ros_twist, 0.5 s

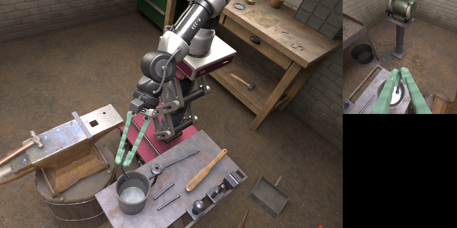R 420 -633 658, 32 -58 -75, -74 -64 18, 2. Camera 688 -790 1231, -43 49 -76, 61 78 15

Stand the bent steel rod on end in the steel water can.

twist: {linear: {x: 0.041, y: 0.014, z: -0.177}, angular: {x: 0.06, y: 0.06, z: 0.00}}
gripper: {position: 0.000}
